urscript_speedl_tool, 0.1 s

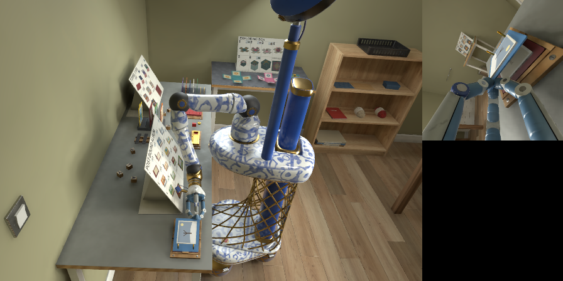R 6 1016 839, 9 23 -97, -1 97 23, 0, tips 0 -7 146, 6 5 146, -5 5 147. Base. Camera 1060, 4 59 81, 100 -7 0

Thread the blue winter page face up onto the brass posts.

speedl(in_tool([0.002, 0.036, 0.008, -0.20, 0.01, -0.01]), a=5)
rq_move(215)
set_thumb([0.000, 0.000, 0.000])
set_index([0.000, 0.000, 0.000])
set_middle([0.000, 0.000, 0.000])
set_base([0.000, 0.000, 0.00])
